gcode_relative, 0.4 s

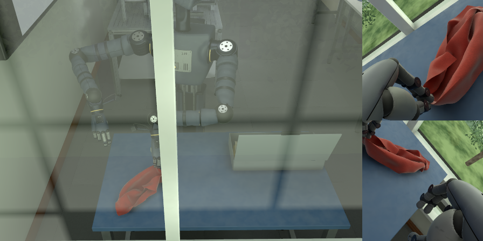R 507 -257 152, 0 0 -100, 82 57 0, 40, tips 15 19 124, 24 74 125, 6 74 125, -10 40 67, -21 39 59. L 531 4 75, -2 -1 -100, -90 -44 2, 0, tips 13 -40 125, 23 -46 124, 7 -49 126, -10 -43 56, -22 -42 51. Base. Camera 1681 477 1272, -76 -23 -60, -28 96 -2

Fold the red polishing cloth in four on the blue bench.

T1 G91 G1 X1.2 Y4.5 Z-1.2 A0.0 B0.0 C0.0 S40.2
T2 G91 G1 X-8.2 Y10.6 Z1.5 A0.0 B0.0 C-2.8 S0.0
